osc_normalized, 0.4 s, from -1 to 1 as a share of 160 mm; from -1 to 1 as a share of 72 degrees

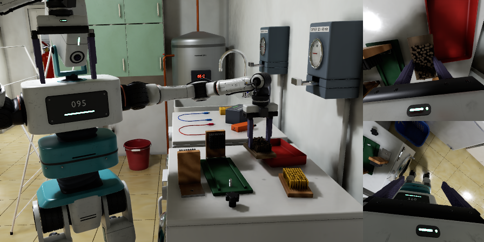R 302 -43 427, 0 0 -100, 0 -100 0, 128. L 297 664 93, 1 -1 -100, 34 94 0, 61. Base. Camera 1273 -183 533, -86 44 -26, 46 89 -3

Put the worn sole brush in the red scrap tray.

[0.000, 0.000, 0.000, 0.000, 0.000, 0.000, -1.00, -0.371, 0.410, -0.021, 0.003, -0.001, 0.014, 0.20, 0.000, 0.000, 0.000]
